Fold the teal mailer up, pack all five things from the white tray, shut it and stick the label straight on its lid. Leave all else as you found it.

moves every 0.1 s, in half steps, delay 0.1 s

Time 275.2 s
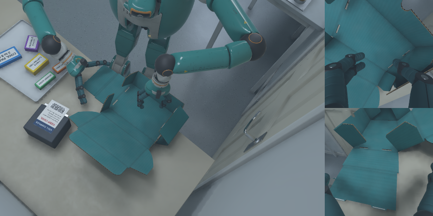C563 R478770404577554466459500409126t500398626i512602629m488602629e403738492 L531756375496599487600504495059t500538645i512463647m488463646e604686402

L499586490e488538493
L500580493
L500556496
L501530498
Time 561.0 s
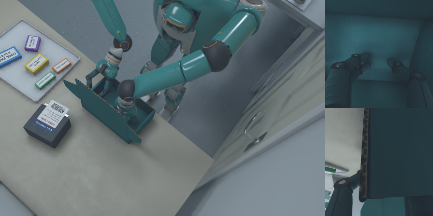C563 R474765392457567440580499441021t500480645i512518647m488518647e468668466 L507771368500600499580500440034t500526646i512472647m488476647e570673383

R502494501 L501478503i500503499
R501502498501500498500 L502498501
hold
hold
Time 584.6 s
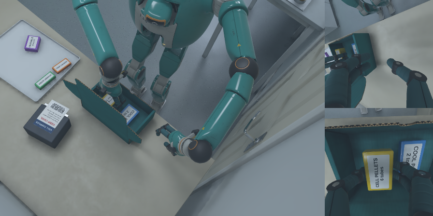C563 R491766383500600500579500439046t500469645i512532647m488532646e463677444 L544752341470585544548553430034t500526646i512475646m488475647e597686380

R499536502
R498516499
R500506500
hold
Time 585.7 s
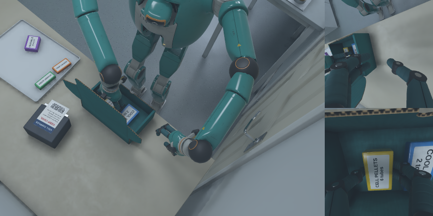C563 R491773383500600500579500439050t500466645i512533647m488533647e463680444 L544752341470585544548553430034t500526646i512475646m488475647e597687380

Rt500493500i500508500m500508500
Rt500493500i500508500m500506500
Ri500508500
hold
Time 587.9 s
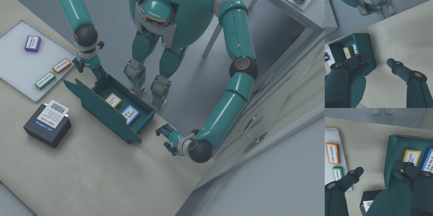C563 R466749405500600499588499453065t500459645i512541647m488540647e438659468 L544752341470585544548553430034t500526646i512475646m488475647e597686380

R415502563502482501500
R414502560502482501500e452498571
R413504562502482501500e455502573
R416504561502482501500e461504572
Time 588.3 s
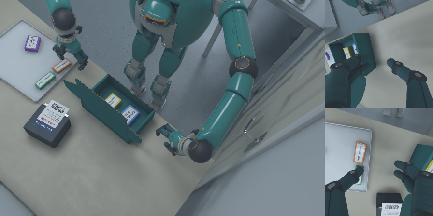C563 R447750419500600499594500466065t500459645i512541647m488540647e427659484 L544752341470585544548553430034t500526646i512475646m488475647e597686380

R415506563502482501500e464508574
R414502560500482500500e469510575
R413504562502482501500e473512570
R413504562502482501500e477514568
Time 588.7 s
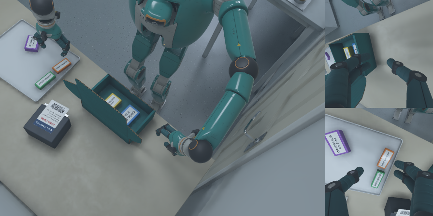C563 R428751433500600500598500480065t500459645i512541647m488540647e420662500 L544752341470585544548553430034t500526646i512475646m488475647e597687380

R416504561500482500500e482514568
R416502561500482500500e485516566
R415502563502480501500e491512558
R433504548502484501500
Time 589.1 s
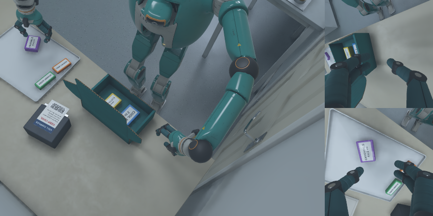C563 R409752446501600500600499494065t500459645i512541647m488540647e416665515 L544752341470585544548553430034t500526646i512475646m488475647e597687380

R469502521
hold
hold
hold
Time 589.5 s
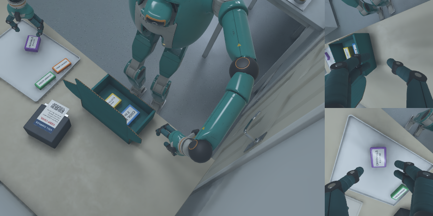C563 R405752449500600500600500497065t500459645i512541647m488540647e416665517 L544752341470585544548553430034t500526646i512475646m488475647e597686380

hold
R500532500t500498500i500502500m500503500
R499562502500502500500
R499572502t500498500
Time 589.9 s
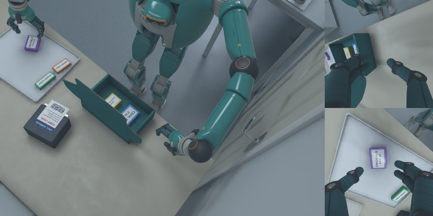C563 R405759449500600501600500497067t500458645i512541647m488542647e415668515 L544752341470585544548553430034t500526646i512475646m488475647e597687380

R500562500m500501500
R500548500
R500532500
R500526500e500504488
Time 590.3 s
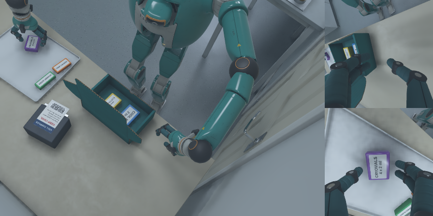C563 R405770449500600500600500496069t500457645i512542647m488543647e414672512 L544752341470585544548553430034t500526646i512475646m488475647e597686380

R500524500
R500514500
hold
hold
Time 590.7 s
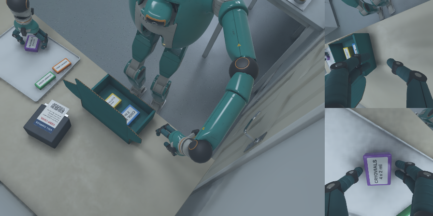C563 R405773449500600500600500496069t500457645i512542647m488543647e414673510 L544752341470585544548553430034t500526646i512475646m488475647e597687380

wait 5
Rt500505500i500495500m500495500
hold
Rt500505500i500495500m500495500
Rt500505500i500495500m500495500
Rt500505500i500495500m500495500
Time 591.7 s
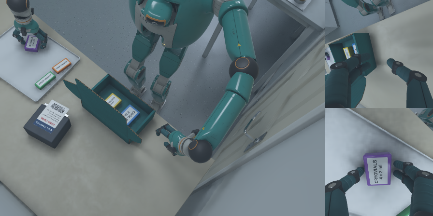C563 R405773449500600500600500496060t500461645i512538647m488538647e414673511 L544752341470585544548553430034t500526646i512475646m488475647e597687380

Rt500505500i500495500m500495500
Rt500505500i500495500m500495500
Rt500505500i500495500m500495500
Rt500499500i500499500m500495500
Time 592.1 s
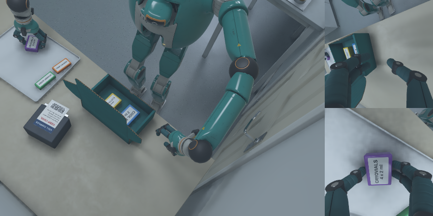C563 R405773449500600500600500496050t500465646i512533647m488532647e414673511 L544752341470585544548553430034t500526646i512475646m488475647e597687380

Rt500508499i500494499m500494499
Rt500518495i500487497m500488497
Rt500526492i500481495m500483495
hold
Rt500525492i500480495m500481495
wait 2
R500492500
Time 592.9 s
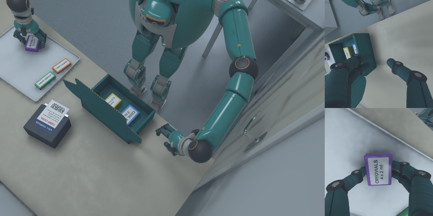C563 R405773449500600500600500496046t500468645i512531646m488531646e414673511 L544752341470585544548553430034t500526646i512475646m488475647e597687380

R500482500
R501456498
R500420500
R508404495500504500500
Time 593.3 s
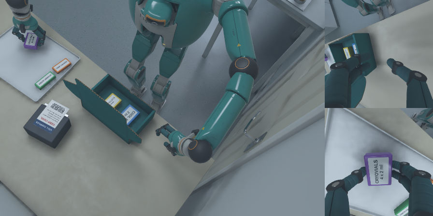C563 R405763449500600500600500496046t500468645i512531646m488531646e415669515 L544752341470585544548553430034t500526646i512475646m488475647e597687380

R525412482500508500500e511466509
R547440465500512500500e513466480
R570472447500520500500
R586492435500524500500
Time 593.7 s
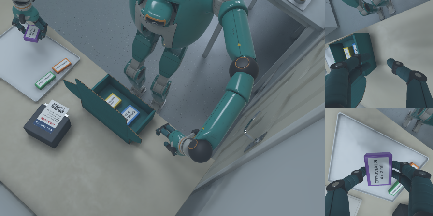C563 R415749442500600500599500486046t500468645i512531646m488531646e417663511 L544752342470585544548553430034t500526646i512475646m488475647e597687380

R588496432500526500500
R587500434501526498500e523486420
R587502434501524498500e528486419
R587500434498524499500e535486420
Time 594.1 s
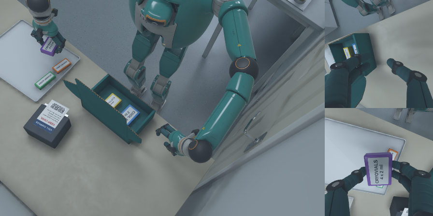C563 R434749427500600500595500467046t500468645i512531646m488531646e422660494 L544752341470585544548553430034t500526646i512475646m488475647e597686380

R589502435498526499500
R587498434498526499500
R588500437500524500500
R587500434500522500500e554498423
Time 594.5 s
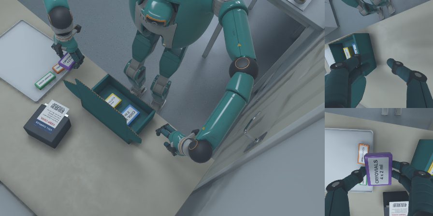C563 R454749413500600501586501450046t500468645i512531646m488531646e431659477 L544752341470585544548553430034t500526646i512475646m488475647e597687380

R587500434498522499500e561498427
R586502433498516499500e562506430
R586502433498508499500e565514432
R586506433e567524433
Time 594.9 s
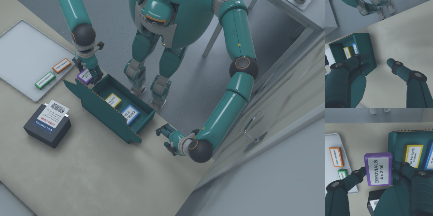C563 R473750398500600501580501440046t500468645i512531646m488531646e446661460 L544752342470585544548553431034t500526646i512475646m488475647e597687380

R585500430e572524439
R584506432e576532441
R585504430e583536445
R583504433e589542451
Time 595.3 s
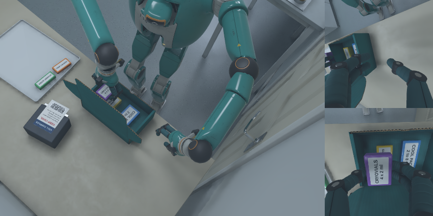C563 R492751383500600500580500440046t500468645i512531646m488531646e463668447 L544752341470585544548553430034t500526646i512475646m488475647e597687380

R580504434e595550455
R567520445e587556464
R543544463e560556475
R520558479e533550485
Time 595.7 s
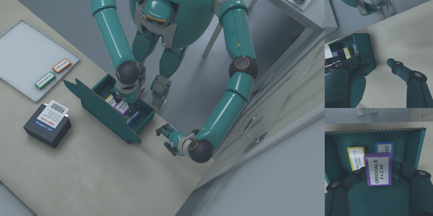C563 R507755371500600501580500440046t500468645i512531646m488531646e481680439 L544752341470585544548553430034t500526646i512475646m488475647e597687380

R505566491e514546492
R501556498e507536497
R500540500e504524498
R497522501
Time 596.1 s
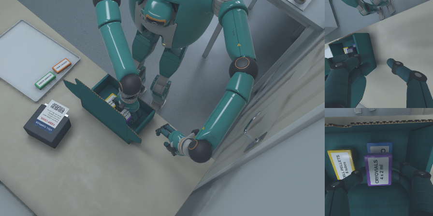C563 R508767370500600500580500440046t500468645i512531646m488531646e484688438 L544752341470585544548553430034t500526646i512475646m488475647e597686380

hold
R500500500
hold
hold
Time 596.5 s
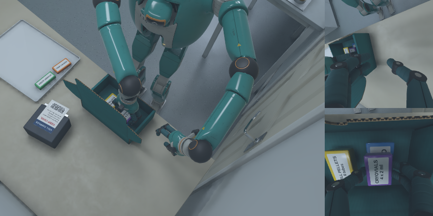C563 R508768370500600500580500440047t500468645i512532646m488531646e483688438 L544752341470585544548553430034t500526646i512475646m488475647e597686380

Rt500512497i500490498m500490498
Rt500501500i500499500m500499500
Rt500499500i500501500m500502500
Rt500498500i500503500m500503500
Rt500497500i500504500m500504500
Rt500493500i500507500m500507500
Rt500493500
hold
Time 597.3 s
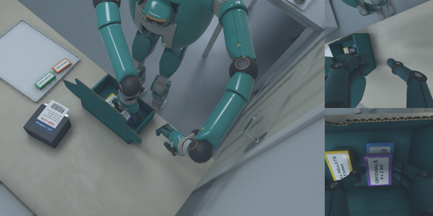C563 R508768371500600500580500440058t500462645i512537647m488537647e483688438 L544752341470585544548553430034t500526646i512475646m488475647e597687380

hold
hold
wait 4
R500494500
R500480500
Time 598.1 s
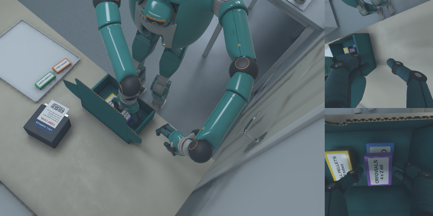C563 R508768371500600500580500440065t500459645i512540647m488540646e483688438 L544752341470585544548553430034t500526646i512475646m488475647e597687380

R500456500
R499430502
R487426511
R470446526e456442518
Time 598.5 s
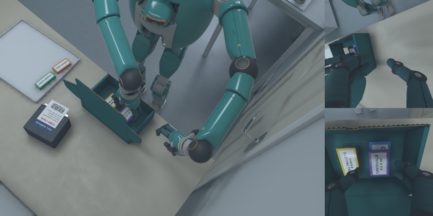C563 R506755371500600499580500440065t500459645i512540647m488540646e480679440 L544752341470585544548553430034t500526646i512475646m488475647e597686380

R450470544e432442527
R432486557501502498500e417446536
R423496565e413456543
R422494567e416458549
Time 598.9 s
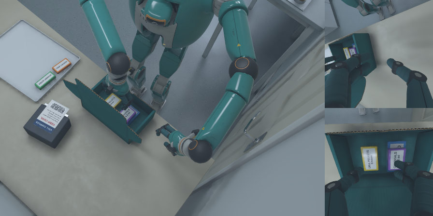C563 R493751383500600499579499439065t500459645i512540647m488540646e463667447 L544752341470585544548553430034t500526646i512475646m488475647e597687380

R423496568502502501500e424466552
R424496566e429472555
R423492565e433472560
R422498567e436480562
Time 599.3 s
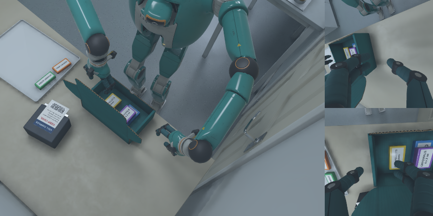C563 R475750398500600500579500438065t500459645i512540647m488540646e447660460 L544752341470585544548553430034t500526646i512475646m488475647e597686380

R423500568500502500500e440484564
R423502568500504500500e445486567
R424508571503504499500e448494566
R426506567502504501500e453496570
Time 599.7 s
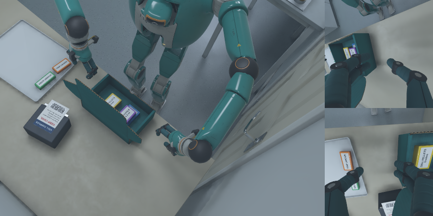C563 R458750413500600500577499437065t500459645i512540647m488540646e434657475 L544752341470585544548553430034t500526646i512475646m488475647e597686380

R426510567502504501500e456498572
R423508568500504500500e460500574
R441508555502504501500
R473502526
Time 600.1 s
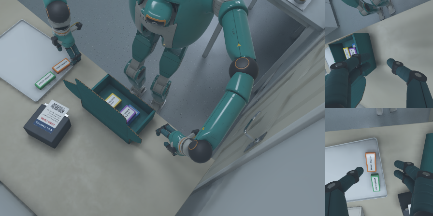C563 R443752427500600500575500434065t500459645i512540647m488540646e425657490 L544752342470585544548553430034t500526646i512475646m488475647e597687380

hold
hold
hold
R473528483t500505500i500495500m500495500
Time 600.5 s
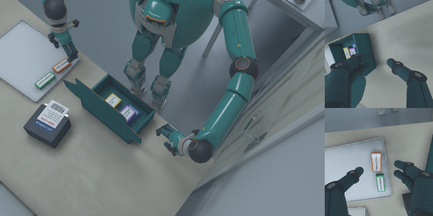C563 R443752427500600500575500434065t500459645i512540647m488540646e425657490 L544752341470585544548553430034t500526646i512475646m488475647e597686380

R449556469
R457572474i500495500m500495500
R479566485t500505500i500495500m500495500e498536473
R491548495t500501500i500499500m500499500e502522482
